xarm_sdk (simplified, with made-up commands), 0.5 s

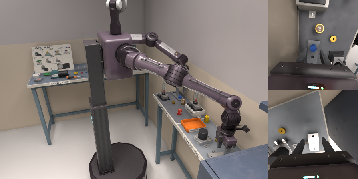R 437 -653 51, 0 0 -100, -25 -97 0, 60. L 550 -36 60, 0 0 -100, -100 5 0, 46. Base. Camera -212 -1219 805, 27 85 -46, 95 -31 -2
right.set_servo_cartesian([437.5, -653.1, 51.0, -179.9, 0.2, -14.4])
right.set_gripper_position(463)
left.set_servo_cartesian([550.0, -35.8, 59.7, -180.0, -0.1, -92.7])
left.set_gripper_position(353)
base.move(0.0, 0.0, 0.0)

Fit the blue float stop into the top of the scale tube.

right.set_servo_cartesian([437.2, -653.1, 51.0, -179.9, 0.2, -14.4])
left.set_servo_cartesian([549.8, -35.2, 52.0, -180.1, 0.0, -92.7])
